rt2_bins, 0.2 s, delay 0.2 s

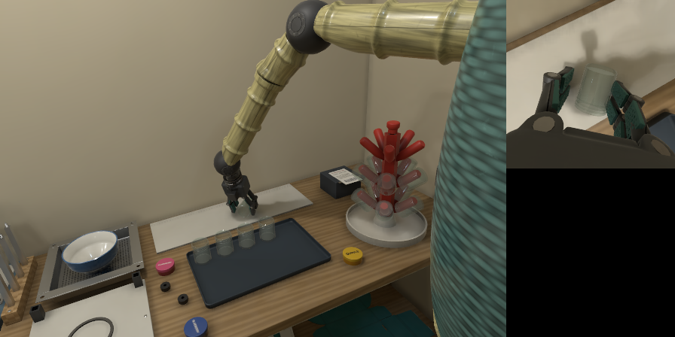R 906 -206 39, 16 -32 -93, -89 -45 0, 66. Camera 72 430 673, 70 -58 -42, -67 -74 -9

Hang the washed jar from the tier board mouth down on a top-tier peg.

0 130 124 127 153 141 129 105
